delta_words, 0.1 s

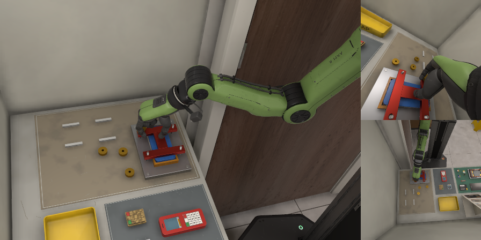R 10 826 676, 0 100 0, -100 0 2, 20, tips 15 21 125, 16 69 125, 6 43 74, -10 40 66. Base. Camera 1706, 8 74 66, 99 -11 0

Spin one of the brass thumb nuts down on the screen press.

R left 10 up 1 away 2 cw 1 open 2t500500500i499504500m500500500r500500499
